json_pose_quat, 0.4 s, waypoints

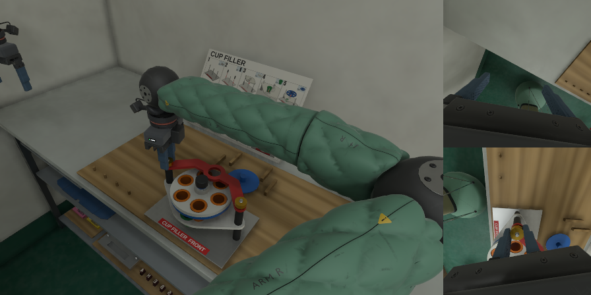R 647 -155 159, 0 0 -100, 100 1 0, 25. L 714 405 237, 0 0 -100, 0 -100 0, 110. Base. Camera 167 -450 647, 75 24 -62, 33 -94 4
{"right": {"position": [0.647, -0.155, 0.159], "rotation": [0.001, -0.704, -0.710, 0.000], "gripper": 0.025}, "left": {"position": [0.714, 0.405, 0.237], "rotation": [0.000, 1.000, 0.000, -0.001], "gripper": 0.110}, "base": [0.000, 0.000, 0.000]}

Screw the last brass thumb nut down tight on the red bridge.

{"right": {"position": [0.647, -0.156, 0.159], "rotation": [0.001, -0.914, -0.405, 0.000], "gripper": 0.015}}
